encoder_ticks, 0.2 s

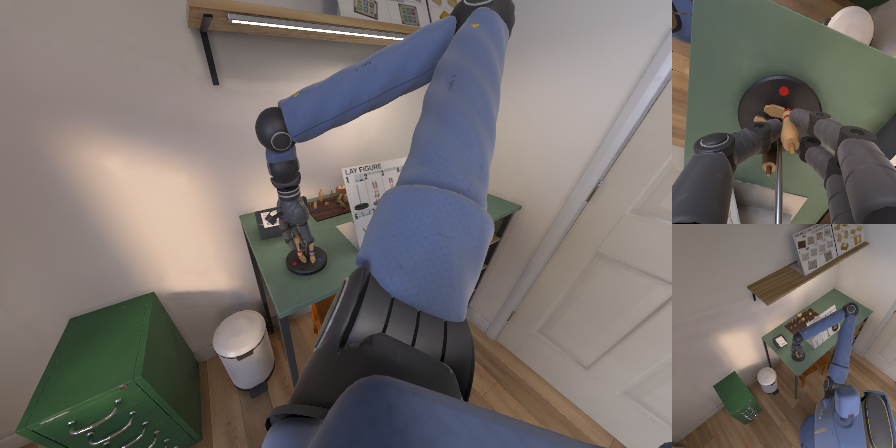R joints 19 126 -23 138 -68 18 154, 368 -599 83, -2 -10 -99, 90 -43 2, 2, tips 0 -12 176, 15 15 178, -15 9 177. Torso joints 581. Base. Head -72 32. Camera 80 -93 519, 26 -80 -53, -95 -31 0
2260,3487,1783,3621,1275,2248,3802,2,0,-12,176,15,15,178,-15,9,177,581,0,0,2048,1231,2412

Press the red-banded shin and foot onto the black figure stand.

2259,3485,1781,3622,1275,2243,3803,0,0,-8,174,15,11,177,-15,6,176,581,0,0,2048,1232,2412
